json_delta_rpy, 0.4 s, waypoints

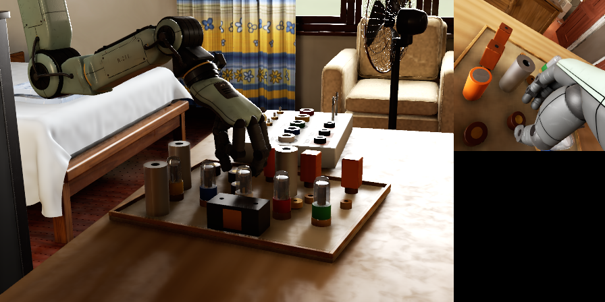R 577 -139 63, 0 0 -100, 92 -39 0, 40, tips 20 27 148, 31 85 150, 8 86 150, -13 48 80. Camera 911 -1252 433, -29 91 -28, 95 30 -2

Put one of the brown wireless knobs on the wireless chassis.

{"arm": {"position": {"x": -0.4, "y": -0.8, "z": -34.4}, "grip": 0.28, "thumb": {"thumb_x": 0.0, "thumb_y": 5.0, "thumb_z": 0.0}, "index": {"index_x": 0.0, "index_y": -5.0, "index_z": 0.0}, "middle": {"middle_x": 0.0, "middle_y": -4.0, "middle_z": 0.0}, "ring": {"ring_x": 0.0, "ring_y": 0.0, "ring_z": 0.3}}}
